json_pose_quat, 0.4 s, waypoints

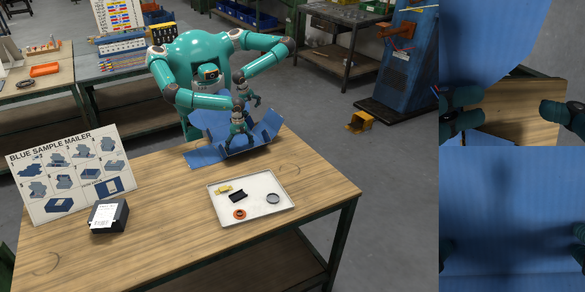R 501 -9 838, 1 0 -100, -1 100 0, 119, tips 0 -68 145, 12 68 147, -12 67 147. L 317 166 901, -8 34 -94, -1 94 34, 47, tips 0 32 129, 12 -32 131, -12 -31 130. Base. Camera 1585 -542 1739, -75 30 -59, 41 91 -7
{"right": {"position": [0.501, -0.009, 0.838], "rotation": [0.003, -0.006, 1.000, 0.001], "gripper": 0.119, "thumb": [0.000, -0.068, 0.145], "index": [0.012, 0.068, 0.147], "middle": [-0.012, 0.067, 0.147]}, "left": {"position": [0.317, 0.166, 0.901], "rotation": [0.037, 0.009, -0.984, -0.172], "gripper": 0.047, "thumb": [0.000, 0.032, 0.129], "index": [0.012, -0.032, 0.131], "middle": [-0.012, -0.031, 0.130]}, "base": [0.000, 0.000, 0.000]}

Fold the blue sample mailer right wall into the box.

{"right": {"position": [0.500, -0.010, 0.826], "rotation": [0.000, -0.003, 1.000, -0.018], "gripper": 0.104, "thumb": [0.000, -0.066, 0.147], "index": [0.012, 0.062, 0.148], "middle": [-0.012, 0.069, 0.147]}, "left": {"position": [0.325, 0.167, 0.897], "rotation": [0.038, 0.008, -0.985, -0.170], "thumb": [0.000, 0.032, 0.130]}, "base": [0.000, -0.001, 0.000]}
